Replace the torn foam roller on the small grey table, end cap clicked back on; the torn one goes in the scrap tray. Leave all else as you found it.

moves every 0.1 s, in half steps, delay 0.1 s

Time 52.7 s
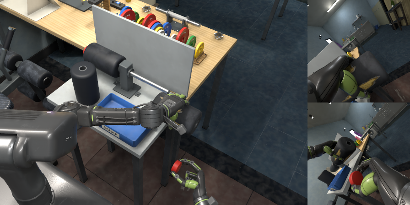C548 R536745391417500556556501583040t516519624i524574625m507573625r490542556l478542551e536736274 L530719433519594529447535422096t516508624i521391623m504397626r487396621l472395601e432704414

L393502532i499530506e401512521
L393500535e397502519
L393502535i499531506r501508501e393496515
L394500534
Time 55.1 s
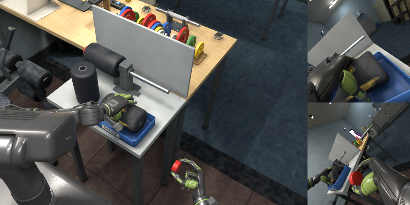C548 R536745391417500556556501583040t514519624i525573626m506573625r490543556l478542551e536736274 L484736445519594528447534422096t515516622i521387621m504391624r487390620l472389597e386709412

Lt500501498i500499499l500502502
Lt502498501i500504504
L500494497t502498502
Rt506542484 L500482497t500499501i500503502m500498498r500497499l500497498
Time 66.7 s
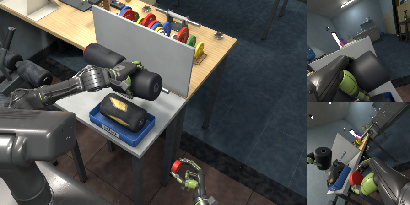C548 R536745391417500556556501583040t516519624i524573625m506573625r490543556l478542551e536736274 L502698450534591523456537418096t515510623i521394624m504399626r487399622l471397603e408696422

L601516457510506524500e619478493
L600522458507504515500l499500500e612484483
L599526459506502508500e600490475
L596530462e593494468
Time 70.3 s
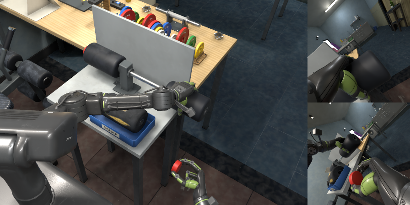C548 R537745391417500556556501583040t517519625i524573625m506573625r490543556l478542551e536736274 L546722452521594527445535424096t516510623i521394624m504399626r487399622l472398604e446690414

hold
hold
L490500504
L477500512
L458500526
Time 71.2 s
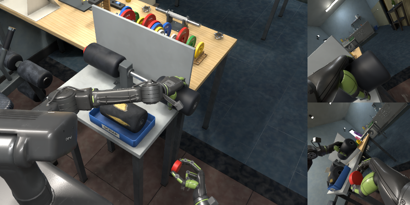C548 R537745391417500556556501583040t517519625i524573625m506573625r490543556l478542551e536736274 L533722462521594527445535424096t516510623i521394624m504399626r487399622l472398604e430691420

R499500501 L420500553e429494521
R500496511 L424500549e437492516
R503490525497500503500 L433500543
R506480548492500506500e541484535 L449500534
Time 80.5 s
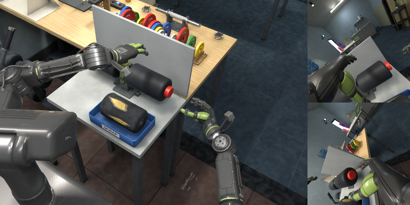C548 R546713439418501557554534577084t515497624i523596625m506597626r490540566l479539560e564708316 L494687462521594527445534424096t515524616i521382617m504382618r487381615l472384594e397676427

hold
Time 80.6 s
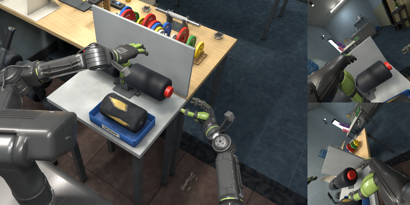C548 R546713439418501557554534577084t515497624i523596625m506597626r490540566l479539560e564708316 L494687462521594527445534424096t515524616i521382617m504382618r487381615l472384594e397676427

hold
hold
hold
hold
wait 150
done
